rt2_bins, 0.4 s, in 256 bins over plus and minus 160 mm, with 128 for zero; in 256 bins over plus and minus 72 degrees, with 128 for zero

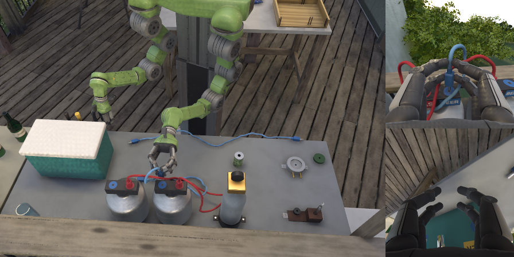R 429 -307 879, 21 -6 -98, 19 98 -2, 30, tips 18 -23 147, 18 22 147, -18 22 147, -18 -22 147. L 653 187 1104, 95 31 -4, 31 -95 -5, 3, tips 18 10 144, 18 -9 144, -18 -16 145, -18 14 145. Base. Camera 1093 540 2033, -56 -28 -78, -44 90 -1

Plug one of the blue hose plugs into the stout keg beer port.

0 128 128 128 128 128 128 194 128 128 128 128 128 128 128 128 128 128 128 128 131 132 128 126 125 128 255 128 128 128 128 128 128 128 128 128 128 128 128 128 128 128
